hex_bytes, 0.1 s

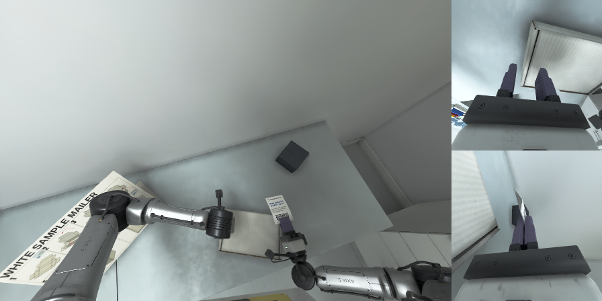R 231 708 11, -20 13 97, -2 -99 13, 0. L -17 707 2, 0 100 0, 99 0 -11, 36. Base. Head -6 66. Camera 852, 0 91 41, 100 0 0

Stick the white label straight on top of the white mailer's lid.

9317DC76480173C818FFF8008008008008008009CE800800800800800
